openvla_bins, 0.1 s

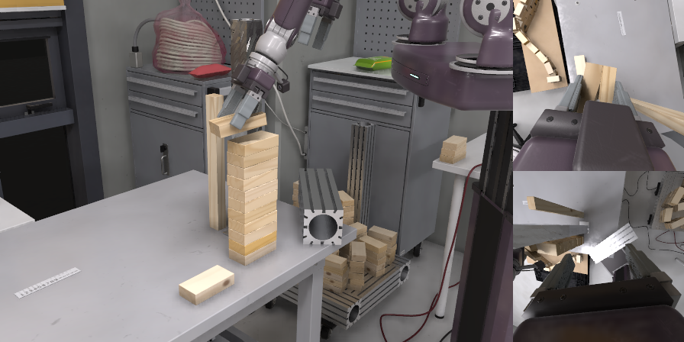R 148 -348 1400, -32 92 25, 46 -8 88, 94. L -57 -116 1157, -50 86 2, -48 -30 83, 56. Camera 653, 0 -94 -35

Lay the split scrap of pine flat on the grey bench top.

128 128 128 128 128 128 255 119 130 126 131 142 125 126
